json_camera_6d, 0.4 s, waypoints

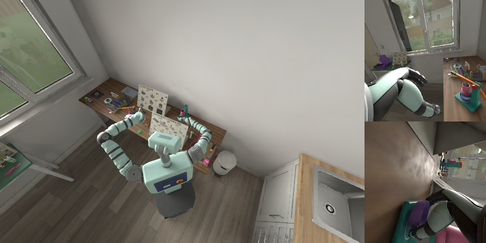R -4 -37 1657, 8 -19 98, -99 -12 6, 60, tips 13 3 105, 18 73 106, 4 78 105. L -462 -42 1232, -15 1 99, 99 1 15, 56, tips 13 -5 104, 17 -74 105, 4 -74 105. Base. Camera 1370, 2 -58 -82
{"right": {"position": [-0.004, -0.037, 1.657], "rotation": [-0.105, 0.974, 0.200, -0.991, -0.119, 0.055], "gripper": 0.060, "thumb": [0.013, 0.003, 0.105], "index": [0.018, 0.073, 0.106], "middle": [0.004, 0.078, 0.105]}, "left": {"position": [-0.462, -0.042, 1.232], "rotation": [0.009, -1.000, 0.016, 0.989, 0.011, 0.149], "gripper": 0.056, "thumb": [0.013, -0.005, 0.104], "index": [0.017, -0.074, 0.105], "middle": [0.004, -0.074, 0.105]}, "base": [0.000, 0.000, 0.000]}

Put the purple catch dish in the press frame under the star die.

{"right": {"position": [0.001, -0.060, 1.679], "rotation": [-0.106, 0.974, 0.201, -0.991, -0.119, 0.056], "gripper": 0.045, "thumb": [0.014, 0.012, 0.105], "index": [0.017, 0.066, 0.105], "middle": [0.004, 0.075, 0.105]}, "left": {"position": [-0.462, -0.042, 1.232], "rotation": [0.009, -1.000, 0.016, 0.989, 0.012, 0.149], "gripper": 0.057, "thumb": [0.013, -0.005, 0.104], "index": [0.017, -0.074, 0.105], "middle": [0.004, -0.074, 0.105]}, "base": [0.000, 0.000, 0.000]}
